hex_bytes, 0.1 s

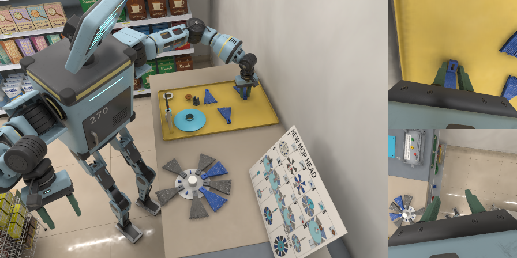R -385 717 370, 17 94 -30, -86 0 -51, 60. L 220 1049 1230, -1 100 0, -99 -1 -17, 26. Base. Camera 1073, -4 73 69, 100 5 0

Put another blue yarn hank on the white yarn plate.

80080080080080080073B801800807800800800C33800800800
